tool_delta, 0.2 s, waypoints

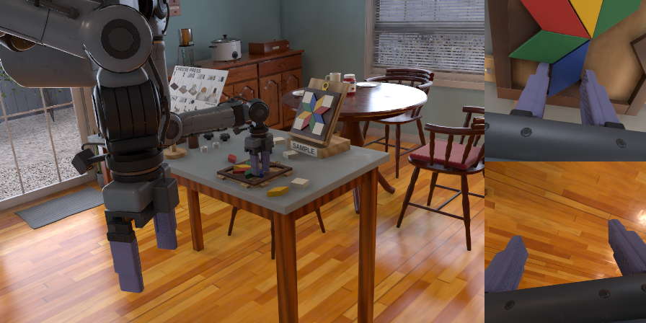R -144 327 549, 0 100 0, 28 0 96, 94. L 26 575 1514, 0 100 0, 73 -1 69, 38. Base. Camera 607, -2 34 94, 100 7 0

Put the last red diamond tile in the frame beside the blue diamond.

R499500499 L507500485500500499499 B500500500
